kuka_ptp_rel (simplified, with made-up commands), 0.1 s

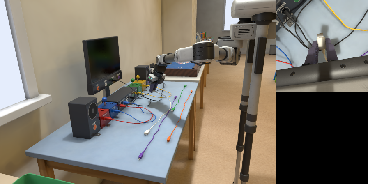R joints -75 101 98 127 -83 -54 -26, 696 38 97, 37 -21 -91, -49 -87 0, 19. Torso joints 591. Base. Camera 301 1341 500, 34 -89 -29, -94 -34 -6

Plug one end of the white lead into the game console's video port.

PTP_REL {A1 -0.19, A2 -0.53, A3 0.32, A4 -2.31, A5 0.74, A6 -0.42, A7 -1.99}
GRIP(0.0)
